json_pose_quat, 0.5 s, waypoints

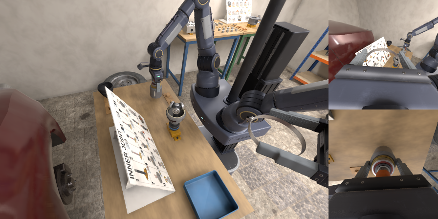R 395 -196 94, 0 0 -100, 8 -100 0, 76. L 329 434 438, 59 -79 -18, -80 -60 0, 92. Base. Camera 574 539 656, -22 -67 -71, -96 28 4
{"right": {"position": [0.395, -0.196, 0.094], "rotation": [0.000, 0.999, 0.042, 0.000], "gripper": 0.076}, "left": {"position": [0.329, 0.434, 0.438], "rotation": [0.287, 0.686, -0.343, 0.574], "gripper": 0.092}, "base": [0.000, 0.000, 0.000]}

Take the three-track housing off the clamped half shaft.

{"right": {"position": [0.394, -0.195, 0.068], "rotation": [0.001, 0.999, 0.042, 0.000], "gripper": 0.096}, "left": {"position": [0.328, 0.434, 0.438], "rotation": [0.288, 0.685, -0.343, 0.574], "gripper": 0.080}, "base": [0.000, 0.000, 0.001]}
